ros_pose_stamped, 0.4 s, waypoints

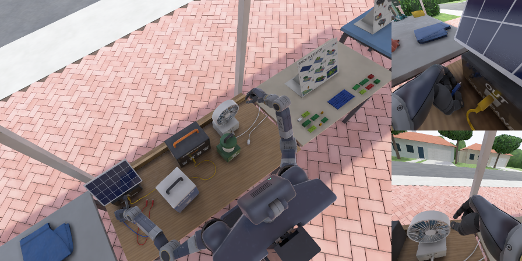R 580 -365 369, 43 40 -81, 87 -43 25, 0, tips 15 35 125, 16 58 125, 6 43 74, -10 40 66, -22 39 60. L 575 633 3, 46 -9 -88, -20 -98 -1, 11, tips 17 -29 107, 18 -65 108, 6 -44 74, -10 -40 66, -22 -39 59. Base. Camera 16 205 1426, 47 -17 -87, -53 -84 -13
right_pose: {position: {x: 0.5804, y: -0.3652, z: 0.3691}, orientation: {x: -0.789, y: -0.530, z: -0.308, w: 0.049}}
right_gripper: {position: 0.0005}
right_thumb: {thumb_x: 0.0150, thumb_y: 0.0352, thumb_z: 0.1248}
right_index: {index_x: 0.0158, index_y: 0.0580, index_z: 0.1255}
right_middle: {middle_x: 0.0064, middle_y: 0.0435, middle_z: 0.0743}
right_ring: {ring_x: -0.0098, ring_y: 0.0400, ring_z: 0.0661}
right_little: {little_x: -0.0216, little_y: 0.0393, little_z: 0.0597}
left_pose: {position: {x: 0.5745, y: 0.6333, z: 0.0031}, orientation: {x: 0.965, y: -0.100, z: 0.241, w: 0.020}}
left_gripper: {position: 0.0106}
left_thumb: {thumb_x: 0.0172, thumb_y: -0.0289, thumb_z: 0.1065}
left_index: {index_x: 0.0176, index_y: -0.0650, index_z: 0.1076}
left_middle: {middle_x: 0.0064, middle_y: -0.0440, middle_z: 0.0744}
left_ring: {ring_x: -0.0098, ring_y: -0.0400, ring_z: 0.0659}
left_little: {little_x: -0.0216, little_y: -0.0391, little_z: 0.0594}
base: {forward: 0.0000, left: 0.0000, turn_left: 0.000}

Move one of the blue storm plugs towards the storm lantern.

right_pose: {position: {x: 0.5810, y: -0.3658, z: 0.3686}, orientation: {x: -0.789, y: -0.530, z: -0.307, w: 0.048}}
right_gripper: {position: 0.0006}
right_thumb: {thumb_x: 0.0149, thumb_y: 0.0355, thumb_z: 0.1247}
right_index: {index_x: 0.0157, index_y: 0.0580, index_z: 0.1253}
right_ring: {ring_x: -0.0098, ring_y: 0.0402, ring_z: 0.0660}
right_little: {little_x: -0.0215, little_y: 0.0392, little_z: 0.0597}
left_pose: {position: {x: 0.5743, y: 0.6319, z: -0.0066}, orientation: {x: 0.965, y: -0.101, z: 0.241, w: 0.021}}
left_thumb: {thumb_x: 0.0172, thumb_y: -0.0288, thumb_z: 0.1065}
left_index: {index_x: 0.0170, index_y: -0.0647, index_z: 0.1075}
left_middle: {middle_x: 0.0065, middle_y: -0.0432, middle_z: 0.0745}
left_ring: {ring_x: -0.0098, ring_y: -0.0400, ring_z: 0.0663}
left_little: {little_x: -0.0209, little_y: -0.0390, little_z: 0.0586}
base: {forward: 0.0000, left: 0.0001, turn_left: 0.000}
